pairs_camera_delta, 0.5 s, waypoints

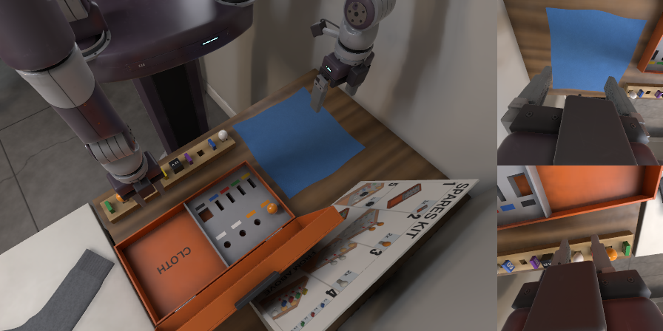R -230 67 678, 0 49 87, -80 53 -29, 38. L 200 -162 679, 0 48 88, -87 44 -24, 94. Base. Camera 710, 0 -48 -88

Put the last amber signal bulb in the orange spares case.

R: position x=-83 y=-6 z=+2 rotation rx=+0.3 ry=-0.1 rz=+0.0 | L: position x=+0 y=+0 z=+0 rotation rx=+0.0 ry=+0.1 rz=+0.0 | base forward=+0 left=+0 turn_left=+0.0
